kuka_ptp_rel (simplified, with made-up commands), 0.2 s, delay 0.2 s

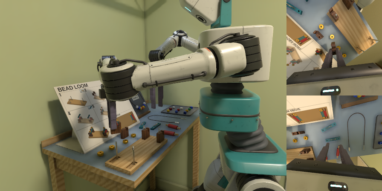R joints 125 44 -125 127 -75 68 106, 350 -180 122, 0 0 -100, -55 -84 0, 43. L joints 79 23 -77 89 79 -98 104, 490 87 95, 1 0 -100, -64 77 -1, 15. Torso joints 337. Base. Camera 165 774 358, 26 -95 -18, -97 -26 -4

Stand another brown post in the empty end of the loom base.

L: PTP_REL {A1 0.78, A2 4.44, A3 0.58, A4 5.87, A5 2.24, A6 -0.86, A7 -17.88}
L: GRIP(0.7)
